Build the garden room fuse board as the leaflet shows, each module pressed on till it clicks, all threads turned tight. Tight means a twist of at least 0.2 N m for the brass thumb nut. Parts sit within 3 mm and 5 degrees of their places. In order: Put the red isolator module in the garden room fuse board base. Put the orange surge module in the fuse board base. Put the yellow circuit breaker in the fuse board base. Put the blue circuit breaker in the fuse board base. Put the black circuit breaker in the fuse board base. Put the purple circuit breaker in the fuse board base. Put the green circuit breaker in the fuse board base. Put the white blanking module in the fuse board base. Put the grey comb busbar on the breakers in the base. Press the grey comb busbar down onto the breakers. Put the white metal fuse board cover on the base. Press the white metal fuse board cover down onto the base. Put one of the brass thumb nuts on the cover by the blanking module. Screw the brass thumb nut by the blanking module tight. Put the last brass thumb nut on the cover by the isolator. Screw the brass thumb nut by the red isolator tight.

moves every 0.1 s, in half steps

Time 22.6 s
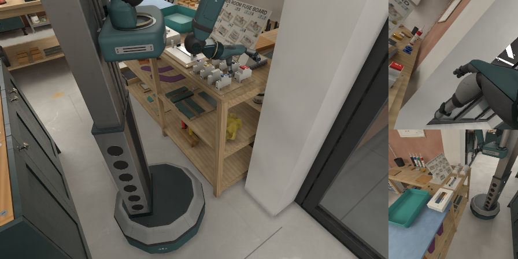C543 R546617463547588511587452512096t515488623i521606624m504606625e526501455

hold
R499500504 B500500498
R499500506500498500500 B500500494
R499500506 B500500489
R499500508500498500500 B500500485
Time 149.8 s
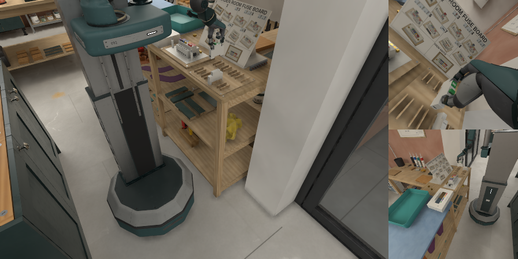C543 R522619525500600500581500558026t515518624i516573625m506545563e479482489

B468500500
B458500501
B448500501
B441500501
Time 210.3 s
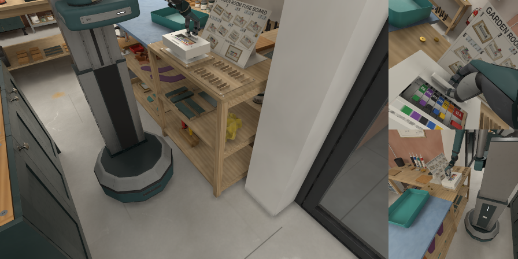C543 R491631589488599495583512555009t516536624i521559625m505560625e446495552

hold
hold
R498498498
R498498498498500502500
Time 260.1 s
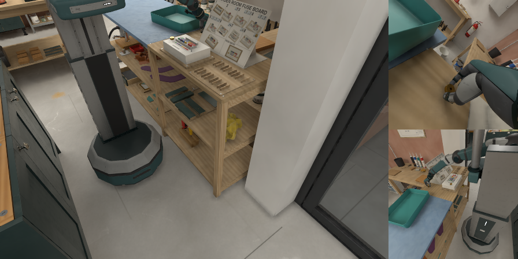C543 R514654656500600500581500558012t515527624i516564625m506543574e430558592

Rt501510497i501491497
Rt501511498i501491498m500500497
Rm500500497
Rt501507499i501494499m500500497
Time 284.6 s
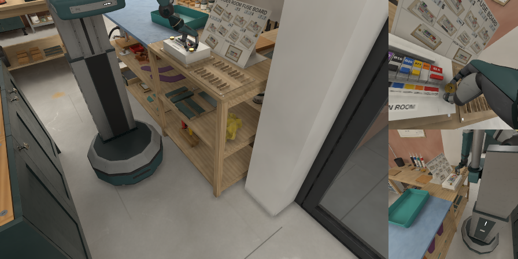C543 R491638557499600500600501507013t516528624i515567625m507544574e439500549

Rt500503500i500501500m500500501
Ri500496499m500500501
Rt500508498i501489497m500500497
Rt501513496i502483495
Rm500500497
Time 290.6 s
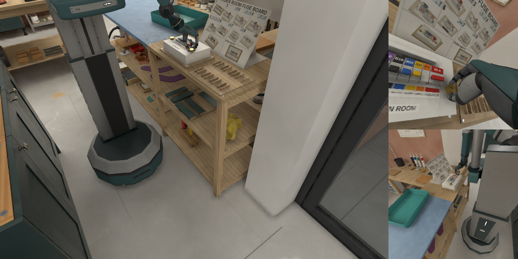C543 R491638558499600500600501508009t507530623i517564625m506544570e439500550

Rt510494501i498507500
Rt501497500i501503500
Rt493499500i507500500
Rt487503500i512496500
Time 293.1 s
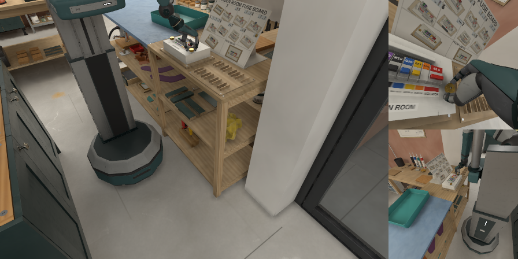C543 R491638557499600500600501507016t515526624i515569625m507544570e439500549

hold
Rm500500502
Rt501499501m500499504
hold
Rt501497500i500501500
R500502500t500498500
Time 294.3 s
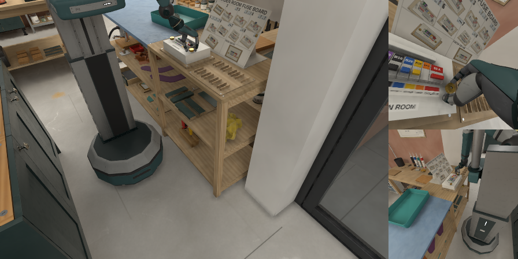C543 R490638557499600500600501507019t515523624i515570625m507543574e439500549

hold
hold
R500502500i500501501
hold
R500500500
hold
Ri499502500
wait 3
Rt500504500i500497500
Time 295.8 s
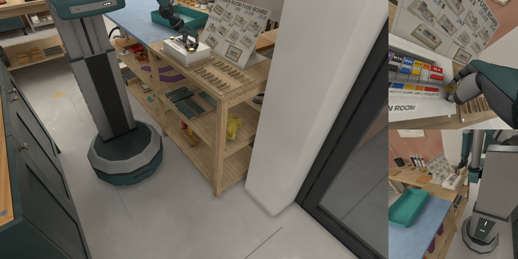C543 R491638557500600500600500507013t515528624i515567626m507543574e439500549

R498502500500500500500t499504500i500498500
Rt500504499i501494498
Rt501509497i502488496m500500497
Rt501515495i502482494
Ri502483495m500500497
Rm500500497
R498502500m500500497
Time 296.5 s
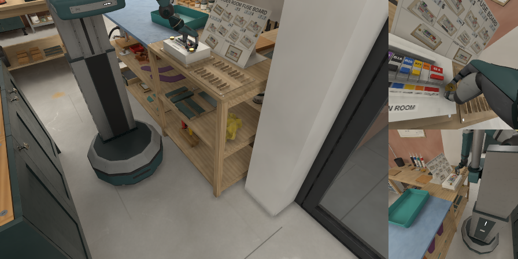C543 R491638557500600500600500507009t516531624i515565625m507544571e439500549

Rm500500497
Rm500500497
hold
R500504500m500500497
hold
R498502500m500500497
R498502500500500500500
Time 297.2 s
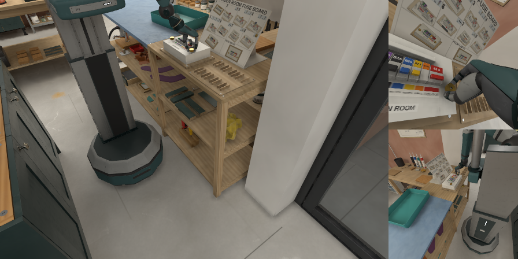C543 R491638557500600500600500507009t516530624i515564625m507544565e439501549

hold
Rm500501499
hold
hold
R500504500
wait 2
R500500500t500509498i501490498
R500498500t500501500i500498500
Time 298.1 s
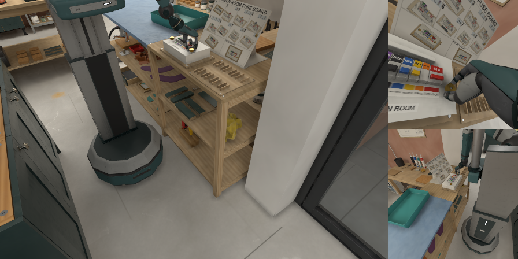C543 R491638557500600500600500507010t516530624i515564625m507545563e439501549

Rt500498500i500502500
R500498500t500496500i500504500
Rt500496500i500504500
Ri500503500
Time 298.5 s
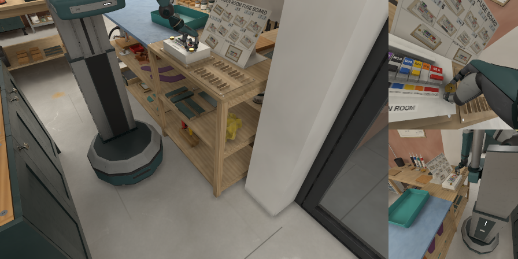C543 R491638557500600500600500507015t516527624i515568626m507545563e439500549

R500498500t500498500m500499504
Rm500498507
Rm499499509
hold
R500500502
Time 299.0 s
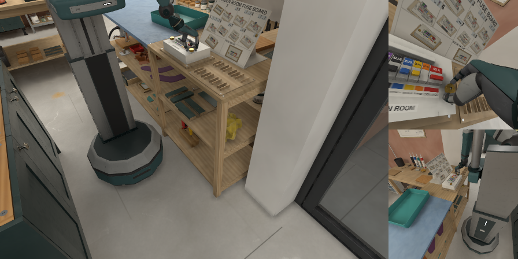C543 R491638557500600500600500507017t515525624i515570626m506543571e439500549

Rt500499500m500500502
Rm500500502
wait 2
Rt500505500i500493500
hold
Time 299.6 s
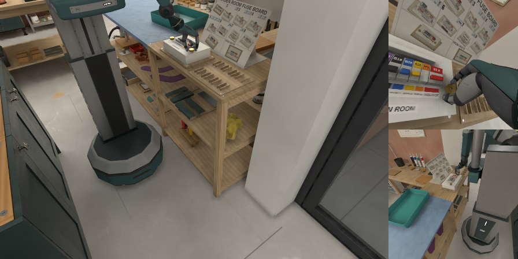C543 R491638557500600500600500507018t515524624i515570626m506543574e439500549

Ri500493499
Rt499504500i500497499
Rt500502500i501494499
Rt501508498i502489497m500500498
Rt501514496i503483495m500500497
Rt501515495i503482494m500500497
Rt501513496i502485495m500500497
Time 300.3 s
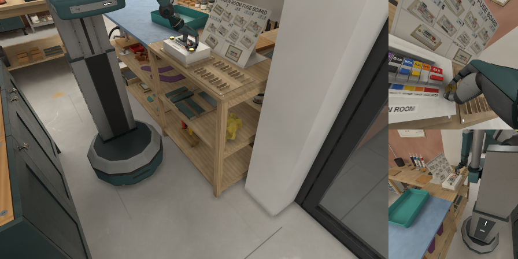C543 R491638557500600500600500507009t516530624i516564626m506543571e439500549

Rt500507498i501490497m500500497
Rt500506499i501491498m500500497
Rm500500497
Rm500500497
Ri501491498m500500497
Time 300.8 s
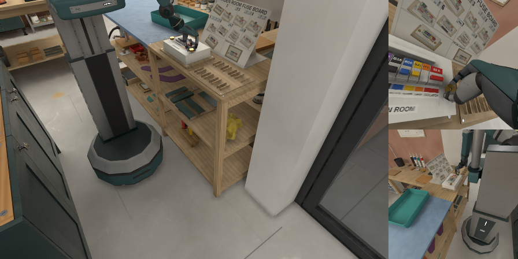C543 R491638557500600500600500507010t516529624i516564626m506543567e439500549

hold
Rm500501498
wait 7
Rt500509498i501492498m500500501
Rt500496500i500504500m500500502
Rt498495500i501505500m500500503
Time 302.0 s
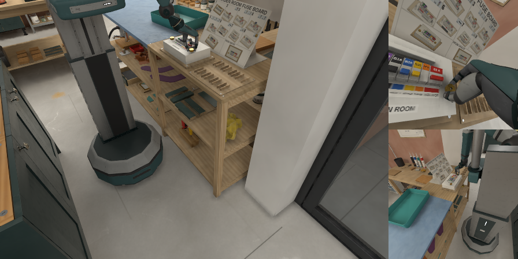C543 R491638557500600500600500507012t516528624i515566626m506544565e439500549

Rt493496500i507503500m500500503
Rt487501500i512498500m500500503
Rt485506500i514494500
Rt490508500i510492500m500500502
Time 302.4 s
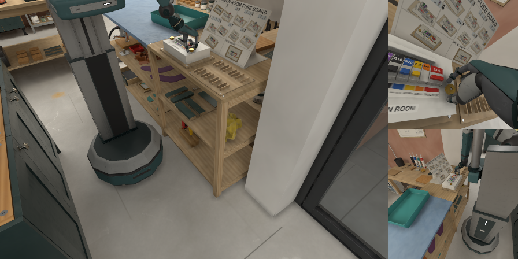C543 R491638557500600500600500507011t502528625i529564626m506544569e439500549

Rt499511500i502490499
Rt508514499i494486497
Rt512516498i491484495m500500501
Rt514510499i493489496
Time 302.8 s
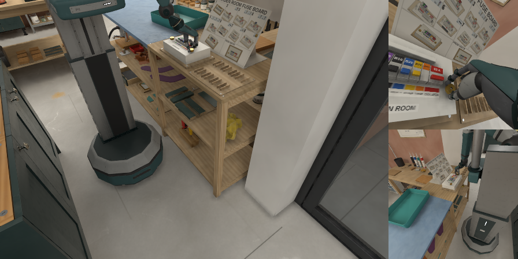C543 R491638557500600500600500507001t502535625i528556626m506544570e439500549

Rt514510498
Rt515511497i495490495m500500501
Ri495489495
R502498498500500500500t515513496i494489495
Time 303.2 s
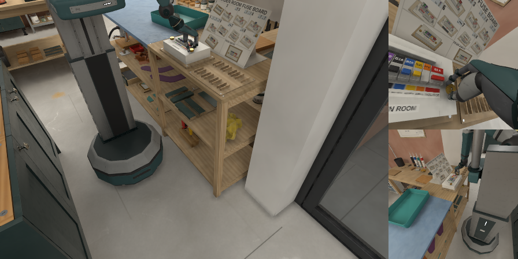C543 R491638558500600500600500508003t504533624i525558626m506544571e439500550

Rt516514495i494488495
Ri494488495
R499498496500500500500t516516495
Ri497486495
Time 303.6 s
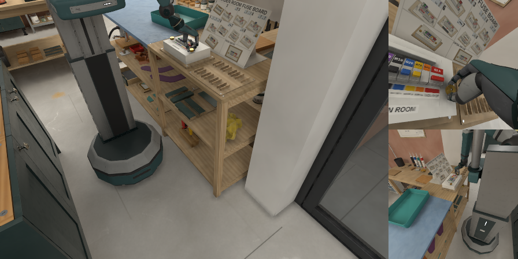C543 R491638558500600500600500508007t506530624i519560626m506544571e439500550

Rt512498500i496504500
Rt512495500i497507500
Rt511495500i498507500
Rt499496500i503504500
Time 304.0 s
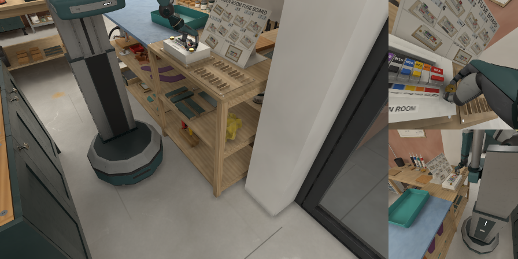C543 R491638558500600500600500508014t517526624i515566626m506544571e439500550

Rt489500500i510500500
Rt484505500i515496500
Rt485508500i513493500
Rt494509500i506491499
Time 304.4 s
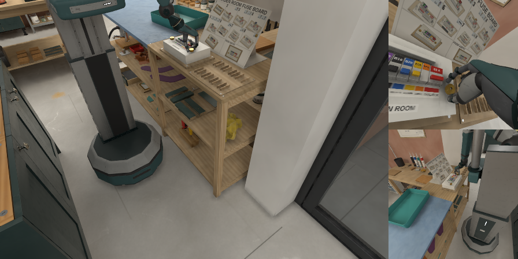C543 R491638557500600500600500508011t502528624i529564626m506544571e439500549

Rt504513500i497487498
R500500500t512516498i492484495
Rt515511499i493488496
Ri494490496
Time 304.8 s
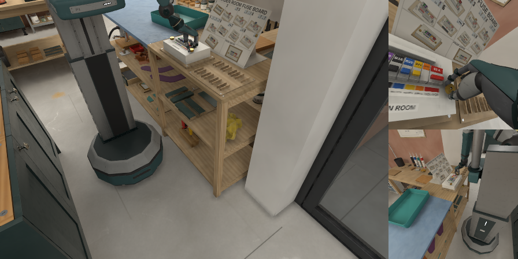C543 R491638557500600500600500508001t503534625i528556625m506544571e439500549

Rt514510498i494490496
Rt514511497i494489495
Rt514512496i493489495
Rt515514495
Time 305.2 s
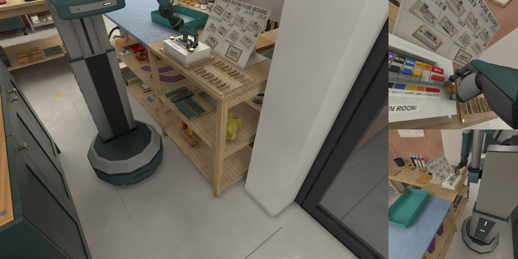C543 R491638558500600500600500508004t504532624i524558625m506544571e439500550

Ri494489495
Rt516516495i495487495
hold
Rt511516496i498486496
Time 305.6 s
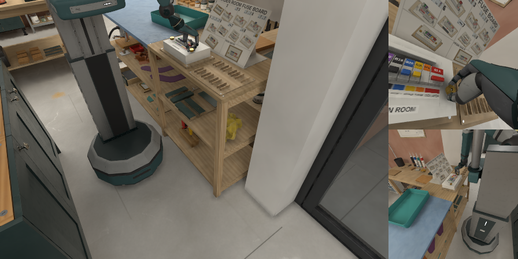C543 R491638558500600500600500508008t506530624i517561626m506544571e439500550

Rt511509498i499493498
Rt512499500i499503500
Rt512494501i498508500
Ri498507500
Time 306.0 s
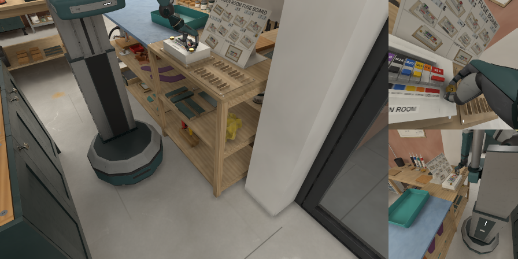C543 R491638558500600500600500508014t516527624i515566626m506544571e439500550

hold
Rt499498500i500502500
hold
Rt500501500
Rt499500500m500500502
Ri500500499
Rt499503499i500495499m500499503
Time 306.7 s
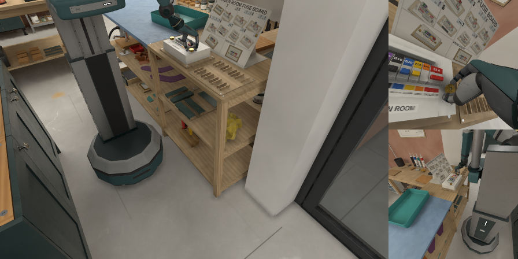C543 R491638557500600500600500508017t516524625i515569626m506544573e439500549

Rt499506500i500493500
Ri500495500
Rt500504500i500499500
Rt501507498i502490497m500500499
Rt502519494i504479493m500500497
Rt503529488i506469486
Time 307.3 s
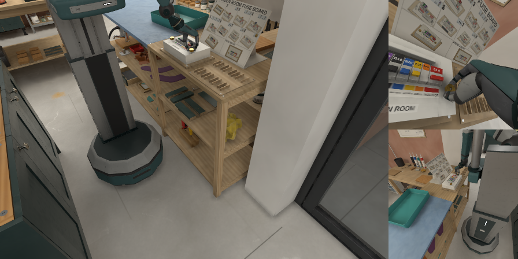C543 R491638557500600500600500508009t516530624i516564626m506543573e439500549

Rt503530487i505468485m500500497
Rt502527489i504471487m500500497
Rt503529488i506469486m500500497
Rt503529488m500500497
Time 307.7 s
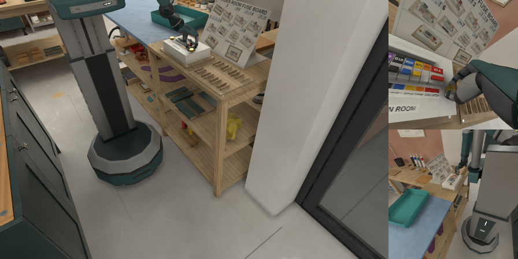C543 R491638558500600500600500508007t515531624i517562625m507543569e439500550

Rm500500497
R500500498m500500497
hold
Rm500500497
hold
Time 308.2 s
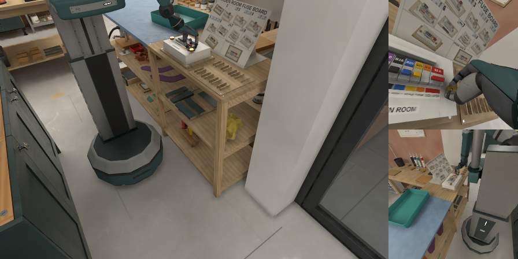C543 R491638558500600500600500508007t514531624i516562625m507544565e439500550

R500498498
Rm500501498
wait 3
R500500498
hold
hold
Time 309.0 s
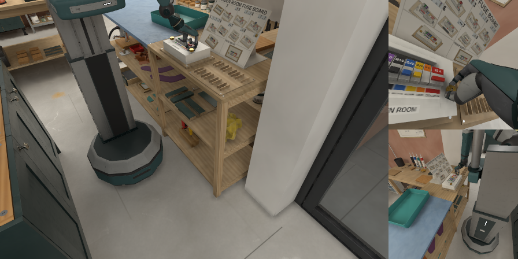C543 R491638558500600500600500508008t514531624i515561625m507545562e439500550

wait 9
R501498496502502500500
hold
hold
hold
Rt503520493i503480492
Rt501505499i501495499
Rt500499500i500501500
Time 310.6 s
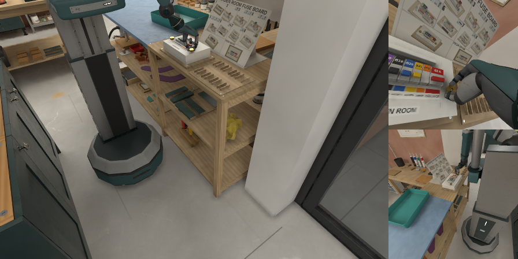C543 R491638558500600501600500507009t513530624i515562625m507545562e439500550

Rt500497500i500504500
R500500498t500494500i500506500m500500501
Rt501488500i500513500m500499505
Rm500500507
